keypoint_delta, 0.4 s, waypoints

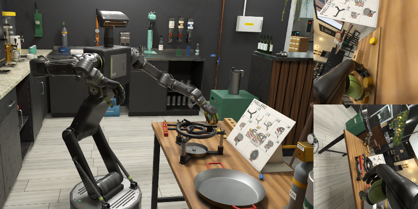R -179 421 1415, 37 91 -19, 63 -9 77, 27, tips 15 26 125, 21 68 126, 4 68 125, -13 69 122, -27 70 109. L 412 709 2026, 26 94 22, -77 6 64, 27, tips 15 -25 125, 24 -67 126, 6 -68 126, -10 -40 66, -21 -39 60. Base. Camera 734, 1 28 96, 100 -5 0

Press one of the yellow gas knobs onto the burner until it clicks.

R500500500497500497503500504t500500500i500501500m500501500r500500500l500500500 L500500500514500489486502512t504468488i498515495m499515494r500500497l500500497 B500500500
